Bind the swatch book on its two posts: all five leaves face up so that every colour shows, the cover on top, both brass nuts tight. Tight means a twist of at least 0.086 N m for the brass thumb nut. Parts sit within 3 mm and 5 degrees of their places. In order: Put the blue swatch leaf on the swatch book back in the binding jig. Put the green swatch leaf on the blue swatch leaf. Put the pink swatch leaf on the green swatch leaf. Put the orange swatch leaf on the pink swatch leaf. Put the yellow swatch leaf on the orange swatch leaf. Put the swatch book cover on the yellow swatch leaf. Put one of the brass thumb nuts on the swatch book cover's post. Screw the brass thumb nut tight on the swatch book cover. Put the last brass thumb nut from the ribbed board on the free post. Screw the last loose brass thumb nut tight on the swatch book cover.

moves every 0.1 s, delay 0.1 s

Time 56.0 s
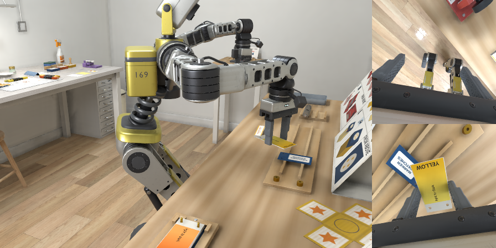C519 R563590472500600500415500448055e498533433 L561569613500600500516500401110e524524674

R467500457500514501500
R467500457500514500500
R467500456500514500500e454487512
R467500456500514500500e459493513
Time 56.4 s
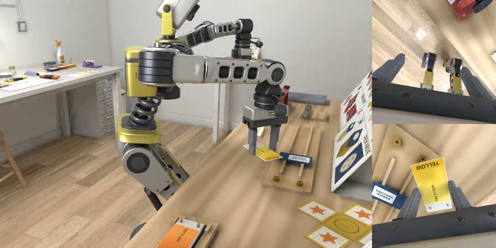C519 R548590452500600500406500467055e476526437 L561568613500600500516500401110e524524674

R467500457500514501500
R467500456499514501500
R467500456499514500500
R467500456499514500500
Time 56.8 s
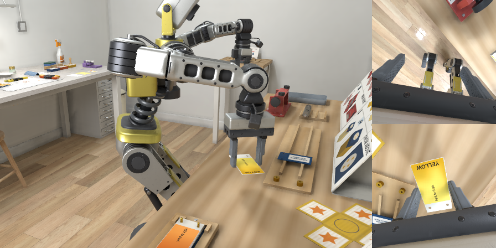C519 R534590433500600500401500488055e462523443 L561568613500600500516500401110e524524674

R467500457500513500500e482501510
R467500457500513500500e488502507
R467500456499514501500e491503505
R467500456499514501500e495502503
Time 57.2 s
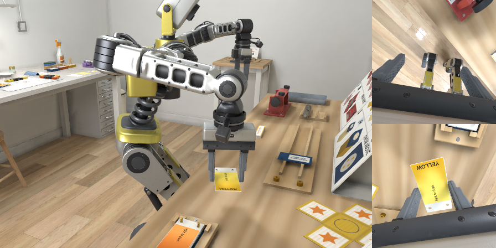C519 R519590414500600500400500509055e456524447 L561568613500600500516500401110e524524674

R468501457500514500500e498502501
R467502457500514500500e501505498
R468506458499513500500
R474512464499512501500
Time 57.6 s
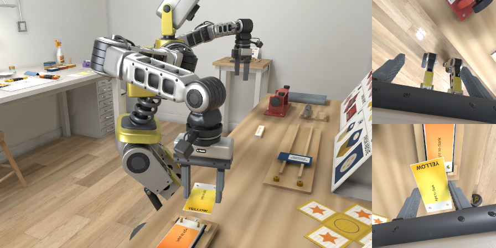C519 R505590394500600501405500530055e456526446 L561568613500600500516500401110e524524674

R481517473499510501500
R490519485499506500500
R497517495
R500511499500501500500
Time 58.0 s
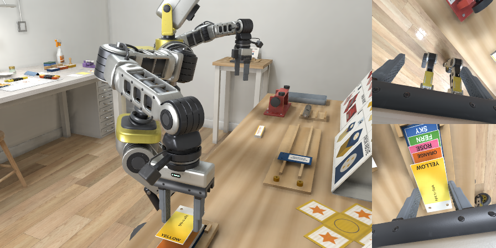C519 R497598385500600500409500541055e458530444 L561568613500600500516500401110e524524674

R501505500
hold
hold
hold
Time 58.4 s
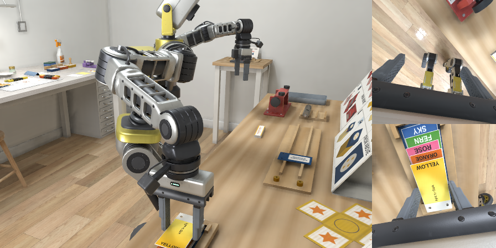C519 R498600385500600500409500542055e459530444 L561568613500600500516500401110e524524674

hold
R500501500501500500500
R500503500
R500504500
R500504500
R500503500
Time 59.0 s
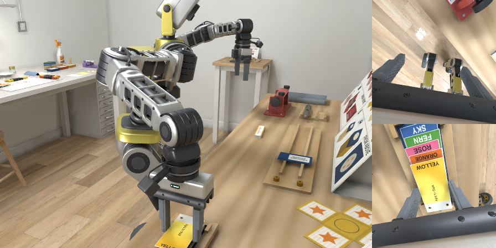C519 R498601385500600501409500542055e459531443 L561568613500600500516500401110e524524674

R500502500
R500502500500500500515
R500501500500500500508
hold
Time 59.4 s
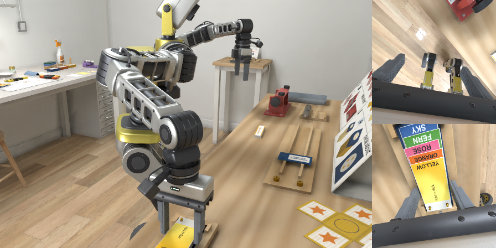C519 R498602385500600501409500542070e459531443 L561568613500600500516500401110e524524674

hold
hold
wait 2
R500490501500499500500
R502480502500496500500
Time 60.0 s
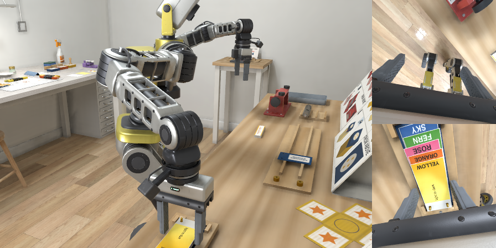C519 R498602385500600501409500542063e459530443 L561568613500600500516500401110e524524674

R510476511500491500500
R519477520500487500500e494492505
R526483528500485500500
R531490533500483500500
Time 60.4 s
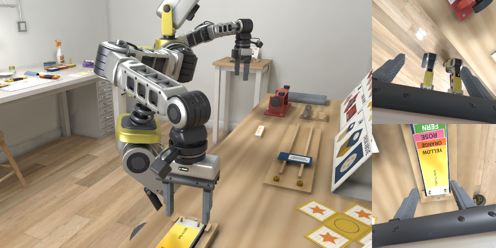C519 R503592391500600501404500528063e457526445 L561568613500600500516500401110e525524674

R533495536500483500500
R534498536500483500500
R534500536500483500500
R534500537501483499500e510502494
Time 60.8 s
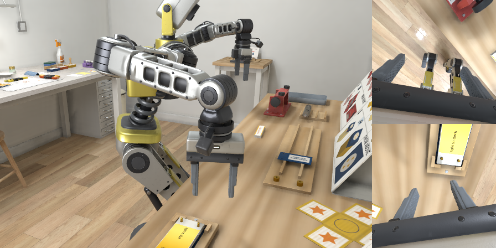C519 R518590407499600500400499502063e458524445 L561568613500600500516500401110e525524674

R534500537501483499500e511504493
R533500536500483500500e516503491
R534500536500482500500e519503490
R534500536501482500500e522504489
